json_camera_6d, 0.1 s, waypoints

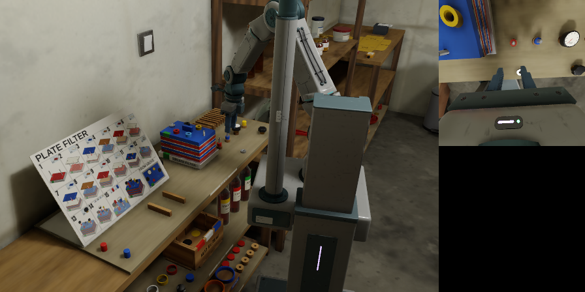R 44 -74 1612, -7 86 51, 47 -42 77, 37. Base. Camera 833, 0 -88 -48
{"arm": {"position": [0.044, -0.074, 1.612], "rotation": [-0.877, -0.297, 0.377, 0.475, -0.418, 0.775], "gripper": 0.037}, "base": [0.000, 0.000, 0.000]}

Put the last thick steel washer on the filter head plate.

{"arm": {"position": [0.090, -0.019, 1.642], "rotation": [-0.875, -0.270, 0.401, 0.482, -0.423, 0.768], "gripper": 0.037}, "base": [0.000, 0.000, -0.001]}
